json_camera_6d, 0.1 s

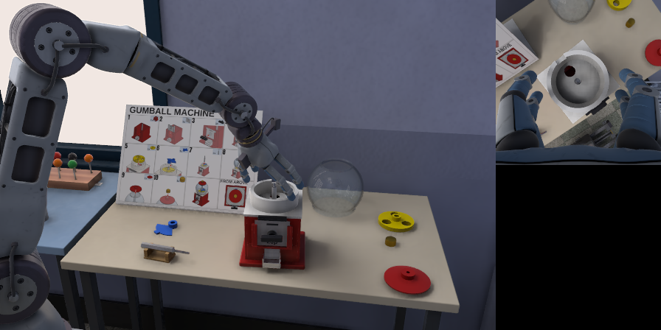R 57 39 1189, 34 65 67, 73 27 -63, 124, tips 19 -70 147, 18 70 147, -18 71 146, -18 -70 147. Base. Camera 728, -1 -91 -41
{"arm": {"position": [0.057, 0.039, 1.189], "rotation": [0.593, -0.707, 0.385, 0.729, 0.269, -0.630], "gripper": 0.124, "thumb": [0.019, -0.070, 0.147], "index": [0.018, 0.070, 0.147], "middle": [-0.018, 0.071, 0.146], "ring": [-0.018, -0.070, 0.147]}, "base": [0.000, 0.000, 0.000]}

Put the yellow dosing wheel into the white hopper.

{"arm": {"position": [0.057, 0.036, 1.187], "rotation": [0.593, -0.707, 0.384, 0.729, 0.270, -0.629], "gripper": 0.124, "thumb": [0.018, -0.070, 0.147], "index": [0.018, 0.070, 0.146], "middle": [-0.018, 0.071, 0.147], "ring": [-0.018, -0.071, 0.147]}, "base": [0.000, 0.000, 0.000]}
